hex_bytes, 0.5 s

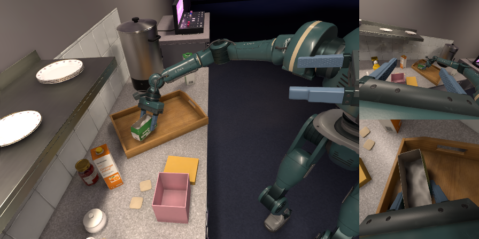R -212 644 722, -31 84 -44, -82 0 58, 54. L 204 220 354, -87 18 47, 48 1 88, 110. Camera 697, -6 65 76, 100 10 0

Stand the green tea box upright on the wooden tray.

6F887A881800800800873800800800800800800000
